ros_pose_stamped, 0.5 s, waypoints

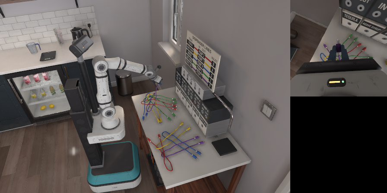R 509 164 990, 43 36 -83, 64 -77 0, 15. Base. Camera 279 -1244 1997, 6 78 -63, 99 -12 -6
pose: {position: {x: 0.5092, y: 0.1644, z: 0.9897}, orientation: {x: -0.900, y: -0.324, z: -0.273, w: 0.101}}
gripper: {position: 0.0147}
base: {forward: 0.0000, left: 0.0000, turn_left: 0.000}

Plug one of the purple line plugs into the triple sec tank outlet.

pose: {position: {x: 0.4931, y: 0.1110, z: 1.1438}, orientation: {x: -0.891, y: -0.210, z: -0.391, w: 0.098}}
gripper: {position: 0.0000}
